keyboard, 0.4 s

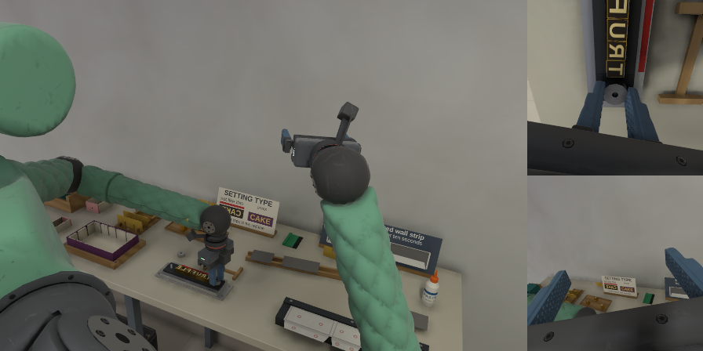R 114 267 747, -6 7 100, 100 5 5, 110. L -108 813 962, 1 100 0, 59 0 81, 24. Camera 859, 2 43 90, 100 -4 0

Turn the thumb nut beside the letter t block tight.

L> f1 e6 j1 x24
